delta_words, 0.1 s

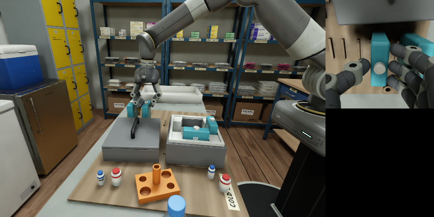R -73 292 757, -4 100 0, -99 -4 11, 29, tips 0 -28 176, 30 25 178, 0 25 178, -30 25 179. Base. Camera 418, 1 39 92, 100 -2 0

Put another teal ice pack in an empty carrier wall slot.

R right 1 down 8 tipaway 0 close 18t500505500i500494500m500494500r500494500 B500500500
